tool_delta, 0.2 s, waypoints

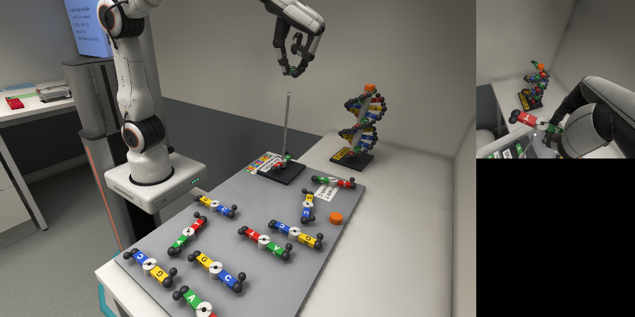R 151 110 710, 0 97 23, 100 0 -3, 3, tips 22 49 176, 24 83 178, 9 64 89, -14 61 80, -31 59 72. Base. Camera 1373, 0 48 88, 100 1 0

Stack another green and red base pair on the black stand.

R491499544495495504497t504516495i502485494m500499501r500499501l501500500 B500500500
